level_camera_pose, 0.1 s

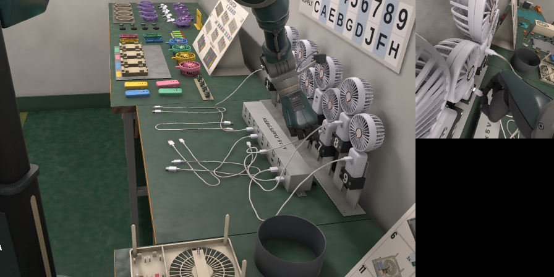R 300 549 963, 36 91 22, 19 16 -97, 0, tips 17 38 107, 19 52 109, 7 45 62, -10 43 56, -22 42 50. Base. Camera 1470, 2 51 86, 100 -4 0
R575637491536591522519516403000t500500500i500500500m500500500r500500500l500500500 B500500500

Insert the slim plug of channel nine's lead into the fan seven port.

R576637491536591522519516403000t501507496i502492495r500500499
